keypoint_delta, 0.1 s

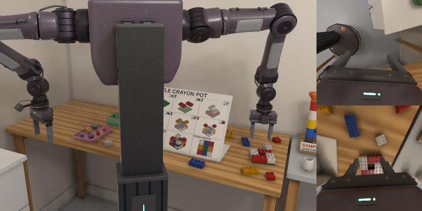R 471 578 1319, 0 100 0, 99 0 -13, 65. L -473 529 1203, 0 100 0, -70 0 71, 110. Base. Camera 663, 0 31 95, 100 -1 0

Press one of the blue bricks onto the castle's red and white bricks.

R485507546503500496495500501 L500500500 B500500500
